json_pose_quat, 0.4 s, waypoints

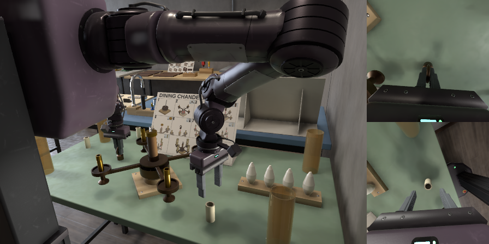R 220 -329 896, 0 -1 -100, -92 40 0, 61. L 465 167 826, -1 0 -100, -5 100 0, 7. Base. Camera -360 -500 1308, 87 36 -33, 37 -93 -5
{"right": {"position": [0.220, -0.329, 0.896], "rotation": [0.002, 0.547, -0.837, 0.002], "gripper": 0.061}, "left": {"position": [0.465, 0.167, 0.826], "rotation": [0.004, 0.025, -1.000, -0.002], "gripper": 0.007}, "base": [0.000, 0.000, 0.000]}

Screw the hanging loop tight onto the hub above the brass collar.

{"left": {"position": [0.444, 0.123, 0.921], "rotation": [0.000, -0.099, -0.995, 0.002], "gripper": 0.000}}
